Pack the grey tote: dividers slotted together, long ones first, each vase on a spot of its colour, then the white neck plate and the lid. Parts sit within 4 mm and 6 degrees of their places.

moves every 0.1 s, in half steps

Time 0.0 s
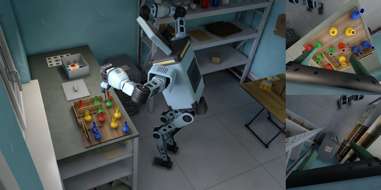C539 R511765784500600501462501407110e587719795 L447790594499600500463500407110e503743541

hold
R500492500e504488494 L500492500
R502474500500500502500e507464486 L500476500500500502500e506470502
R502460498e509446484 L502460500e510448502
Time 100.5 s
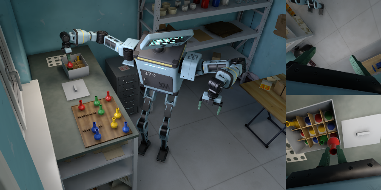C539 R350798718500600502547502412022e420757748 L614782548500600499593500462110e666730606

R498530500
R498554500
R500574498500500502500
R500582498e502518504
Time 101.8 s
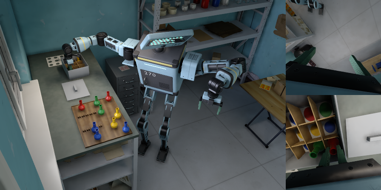C539 R350825718499600502547502412022e420761749 L614782548500600499593500462110e666730606

R500502500500500500509
hold
hold
R500492500
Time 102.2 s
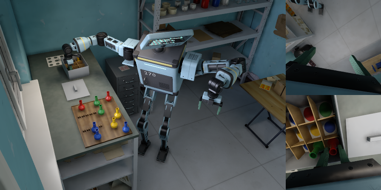C539 R350825718499600502547502412031e420761749 L614782548500600499593500462110e666730606

R500480500
R502460500
R504436498
R515430485
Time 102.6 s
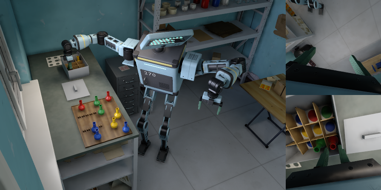C539 R350815717499600502547502412031e421759749 L614782548500600499593500462110e666730606

R534442462e504496506
R551462442e506502508
R563482427e508502508
R570498423500500498500e504500504
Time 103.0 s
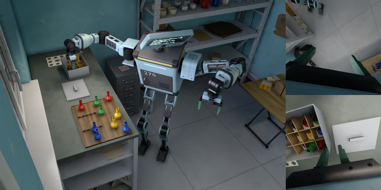C539 R362808704498600502547502412031e423759751 L614782548500600500593500462110e665730606

R572502421e500502500
R572500419500500498503e494500494
R572500419e490502490
R570500421e483502483
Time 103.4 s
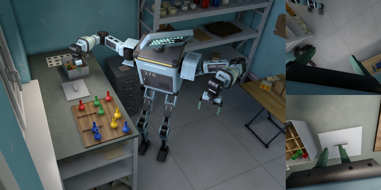C539 R378808687499600502547502412034e421759750 L614782548500600499593500462110e665730606

R570500421e479502479
R570500419e473498469
R570500419e468500463
R572502421e464504454
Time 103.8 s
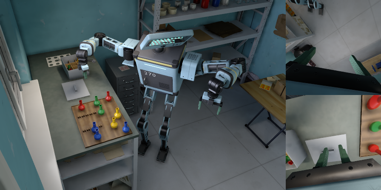C539 R393808669499600502547502412034e416759744 L614782548500600499593500462110e665730606

R570498421
R570500419498500500503
R572500419
R572500421
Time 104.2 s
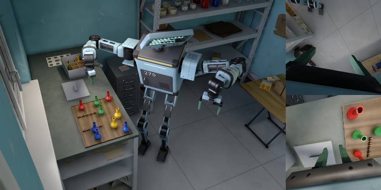C539 R409808652499600501547501412037e407759730 L614782548500600499593500462110e665729606

R570500421
R570500419
R570500421
R572500421
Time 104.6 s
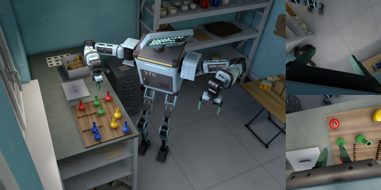C539 R424808634499600501547501412037e399760709 L614782548500600499593500462110e665729606

R572498419
R570498419500498500503e493498386
R570500421
R570500421
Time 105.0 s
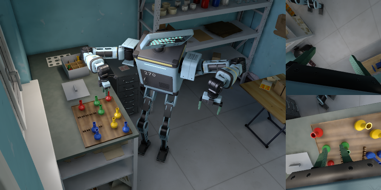C539 R440808617499600501547501412040e398760683 L614782548500600499593500462110e665729606

R572500421
R572500421
R570500421498500498500e535494398
R565510427
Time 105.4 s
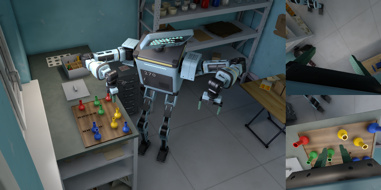C539 R455808599500600501547501412040e404760659 L614782548500600499593500462110e665729606

R553526439
R536536458
R517536481
R504524494
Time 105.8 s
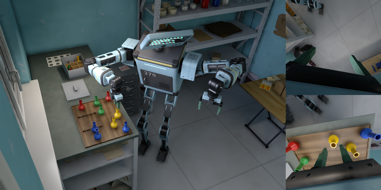C539 R462815592500600501547501412040e409763648 L614782548500600499593500462110e665730606

R500510500
hold
R500500500
hold
R500504500
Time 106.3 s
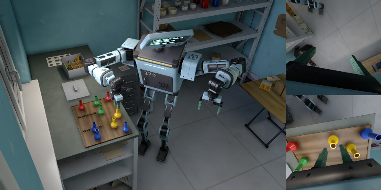C539 R462816592500600500547500412040e409764648 L614782548500600499593500462110e666730606

R500512500
R500524502500502500500
R500534500
R500534500
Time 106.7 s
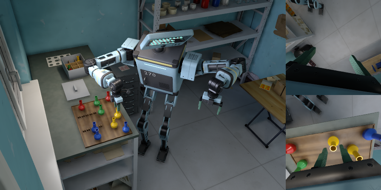C539 R462822592500600500547500412040e409766648 L614782548500600499593500462110e666730606

R500526500
R500516500
R500510500
hold
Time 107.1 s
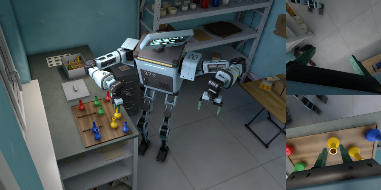C539 R462825592500600500547500412040e410768648 L614782548500600499593500462110e666730606

hold
R500500500498500500461
hold
R500500500500500500500
